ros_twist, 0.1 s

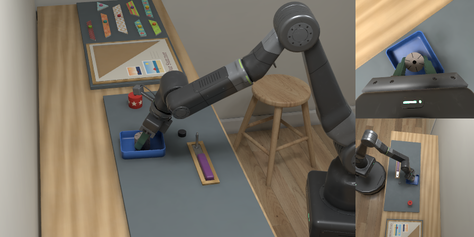R 682 5 43, 44 -9 -89, -19 -98 0, 43. Camera 406 1425 1047, 10 -84 -54, -99 -13 1

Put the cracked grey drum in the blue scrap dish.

twist: {linear: {x: 0.000, y: 0.000, z: 0.000}, angular: {x: 0.00, y: 0.00, z: 0.00}}
gripper: {position: 0.057}
